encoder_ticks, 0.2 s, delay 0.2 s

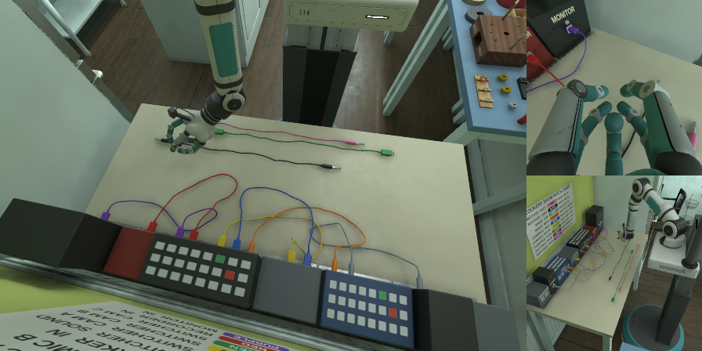R joints 33 57 118 27 -51 142, 492 -389 96, 42 -70 -58, -74 9 -66, 25, tips 0 -28 146, 27 -9 147, 7 10 147, 12 -17 93, -11 -4 146. Torso joints 856. Base. Camera 819 6 735, -39 -15 -91, -21 97 -7
2427,2699,3394,2354,1470,3659,25,0,-28,146,27,-9,147,7,10,147,12,-17,93,-11,-4,146,856,0,0,2048

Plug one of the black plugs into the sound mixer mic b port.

2386,2728,3349,2626,1464,3621,25,0,-28,147,27,-9,146,7,10,147,12,-17,93,-11,-4,146,856,0,0,2048
